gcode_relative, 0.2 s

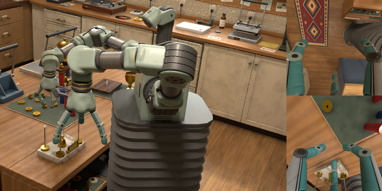R 499 -400 141, 2 -1 -100, -99 11 -3, 52, tips 0 -34 146, 29 17 147, -30 17 146. L 327 364 415, 0 0 -100, 0 -100 0, 142, tips 0 82 147, 71 -41 147, -71 -41 147. Base. Camera 314 1382 1019, -15 -90 -41, -99 12 9

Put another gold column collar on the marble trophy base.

T1 G91 G1 X27.9 Y-36.9 Z-22.8 A-0.1 B-0.3 C-1.7 S51.5
